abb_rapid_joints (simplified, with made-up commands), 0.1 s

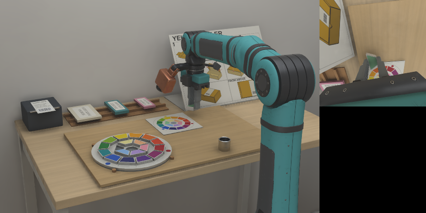R joints -13 -2 100 0 82 -105, 620 131 57, 0 0 -100, -88 -48 0, 24. Camera -981 401 667, 93 -8 -36, -9 -100 0
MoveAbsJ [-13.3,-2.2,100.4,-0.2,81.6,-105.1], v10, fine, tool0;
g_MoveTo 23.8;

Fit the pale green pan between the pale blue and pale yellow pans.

MoveAbsJ [-19.9,-5.6,102.5,-0.3,82.8,-108.5], v300, fine, tool0;
g_MoveTo 0.0;
